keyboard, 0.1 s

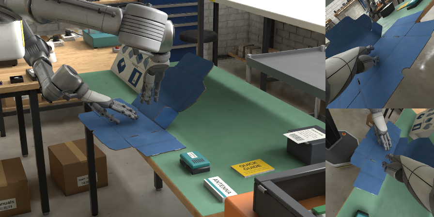R -31 553 1534, 14 91 -40, -30 42 85, 40, tips 30 104 101, 29 156 103, 5 165 110, -19 157 105. L -215 708 1729, 14 99 0, -99 14 -3, 48, tips 28 -95 110, 29 -155 105, 5 -163 113, -19 -157 105. Base. Camera 1477, -1 35 94, 100 2 0

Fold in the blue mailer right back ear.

R> x1 L> x5 thumb 0 -1 -1
